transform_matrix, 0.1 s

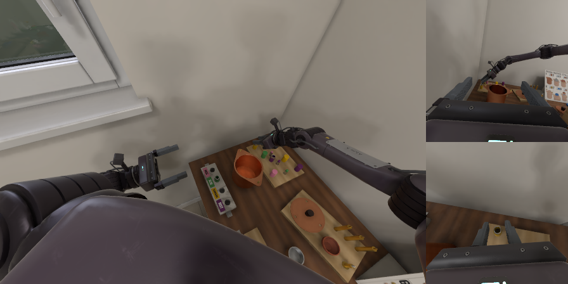R 652 1 89, 30 60 -74, 89 -45 0, 35. L 291 230 285, 73 -69 4, -69 -72 11, 110. Base. Camera 122 31 697, 55 24 -80, 41 -91 0
right matrix: 0.331 0.893 0.305 0.652 0.660 -0.450 0.602 0.001 0.674 0.002 -0.738 0.089; gripper: 0.035
left matrix: 0.048 -0.687 0.725 0.291 0.111 -0.718 -0.687 0.230 0.993 0.114 0.042 0.285; gripper: 0.110
base: 0.000 0.000 0.000

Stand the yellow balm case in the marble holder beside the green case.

right matrix: 0.333 0.893 0.302 0.652 0.661 -0.449 0.601 0.001 0.673 0.000 -0.740 0.087
left matrix: 0.049 -0.687 0.725 0.291 0.111 -0.718 -0.687 0.230 0.993 0.114 0.041 0.285
